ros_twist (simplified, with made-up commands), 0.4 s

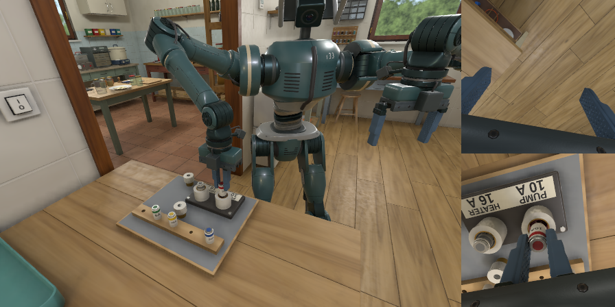R 402 -327 103, 0 0 -100, 52 85 0, 21. L 472 88 259, 0 0 -100, 0 100 0, 110. Base. Camera 900 -312 478, -88 2 -48, 5 100 -4

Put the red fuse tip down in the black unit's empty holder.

right_twist: {linear: {x: 0.000, y: 0.001, z: -0.025}, angular: {x: 0.00, y: 0.00, z: 0.00}}
right_gripper: {position: 0.000}
left_twist: {linear: {x: 0.000, y: 0.000, z: 0.000}, angular: {x: 0.00, y: 0.00, z: 0.00}}
left_gripper: {position: 0.110}
cmd_vel: {linear: {x: 0.000, y: 0.000}, angular: {z: 0.000}}
